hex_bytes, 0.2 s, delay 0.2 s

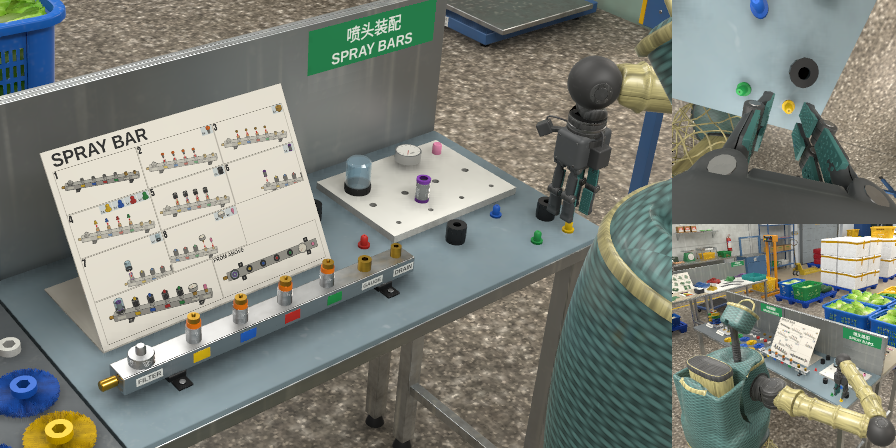R 450 992 1653, -1 100 0, 78 1 62, 36. Base. Camera 1050, 2 54 84, 100 -4 0

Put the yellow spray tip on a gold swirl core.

7FB8057FE800800800ADF800800800
